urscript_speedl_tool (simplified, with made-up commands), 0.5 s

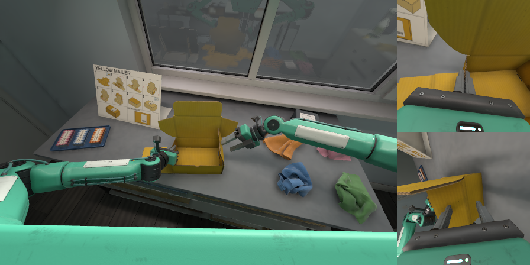R 132 559 389, -73 68 2, 68 73 -1, 60. L -125 617 419, 23 54 81, 96 -1 -27, 2. Base. Head 1 50. Camera 677, 0 77 64, 100 0 0

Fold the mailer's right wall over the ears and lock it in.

right: speedl(in_tool([-0.002, 0.006, 0.108, -0.75, -0.01, 0.00]), a=5)
right: rq_move(102)
left: speedl(in_tool([0.000, 0.000, 0.000, 0.00, 0.00, 0.00]), a=5)
left: rq_move(255)
set_base([0.000, 0.000, 0.000])
set_head([0.00, 0.00])
